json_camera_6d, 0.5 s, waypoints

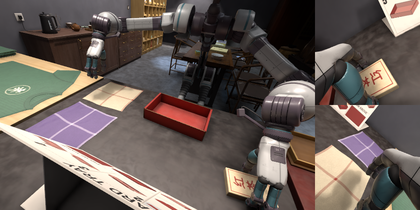R -330 -186 805, -11 80 59, -20 56 -80, 75, tips 21 10 153, 30 105 154, 6 106 154. L 284 253 442, -10 83 55, 26 -51 82, 80, tips 22 -5 153, 30 -104 155, 6 -105 154. Base. Camera 1271, 10 -82 -56
{"right": {"position": [-0.330, -0.186, 0.805], "rotation": [0.973, 0.206, -0.102, -0.203, 0.559, -0.804], "gripper": 0.075, "thumb": [0.021, 0.010, 0.153], "index": [0.030, 0.105, 0.154], "middle": [0.006, 0.106, 0.154]}, "left": {"position": [0.284, 0.253, 0.442], "rotation": [-0.959, -0.231, 0.165, 0.264, -0.513, 0.817], "gripper": 0.080, "thumb": [0.022, -0.005, 0.153], "index": [0.030, -0.104, 0.155], "middle": [0.006, -0.105, 0.154]}, "base": [0.000, 0.000, 0.000]}

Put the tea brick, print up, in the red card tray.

{"right": {"position": [-0.330, -0.186, 0.805], "rotation": [0.974, 0.204, -0.101, -0.200, 0.558, -0.805], "gripper": 0.074, "thumb": [0.021, 0.011, 0.153], "index": [0.030, 0.105, 0.154], "middle": [0.006, 0.106, 0.155]}, "left": {"position": [0.286, 0.199, 0.416], "rotation": [-0.957, -0.235, 0.171, 0.272, -0.510, 0.816], "gripper": 0.065, "thumb": [0.023, -0.026, 0.153], "index": [0.030, -0.091, 0.154], "middle": [0.006, -0.097, 0.154]}, "base": [0.000, 0.000, 0.000]}
